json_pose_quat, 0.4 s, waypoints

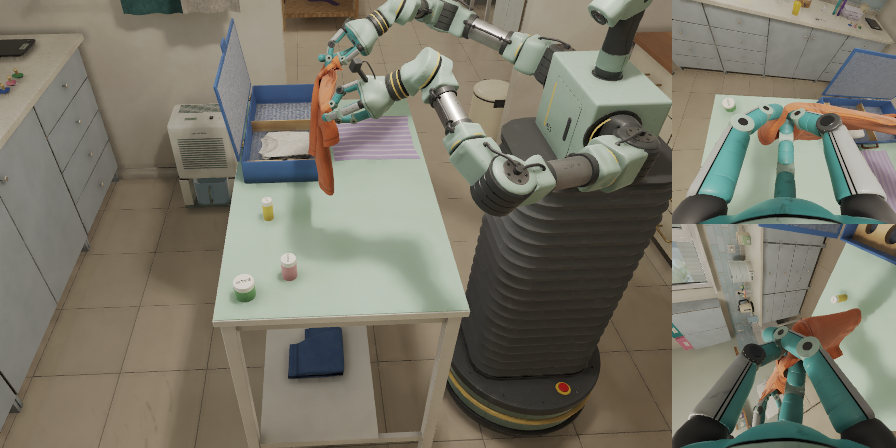R 682 -158 1251, 81 31 -49, -58 32 -75, 20, tips 0 10 140, 1 -19 140, 24 7 134. L 680 97 1250, 85 -19 -50, 19 -77 61, 0, tips 0 9 147, 8 -4 148, -6 0 148. Base. Camera 713 1149 1855, -3 -75 -66, -100 5 -1
{"right": {"position": [0.682, -0.158, 1.251], "rotation": [0.475, -0.556, 0.661, -0.168], "gripper": 0.020, "thumb": [0.000, 0.010, 0.140], "index": [0.001, -0.019, 0.140], "middle": [0.024, 0.007, 0.134]}, "left": {"position": [0.680, 0.097, 1.250], "rotation": [0.241, 0.830, 0.243, 0.440], "gripper": 0.000, "thumb": [0.000, 0.009, 0.147], "index": [0.008, -0.004, 0.148], "middle": [-0.006, 0.000, 0.148]}, "base": [0.000, 0.000, 0.000]}

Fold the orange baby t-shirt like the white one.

{"right": {"gripper": 0.022, "thumb": [0.000, 0.015, 0.137], "index": [-0.019, -0.011, 0.131], "middle": [0.018, -0.010, 0.132]}, "left": {"gripper": 0.017, "thumb": [0.000, -0.010, 0.136], "index": [-0.017, 0.010, 0.130], "middle": [0.018, 0.010, 0.131]}}
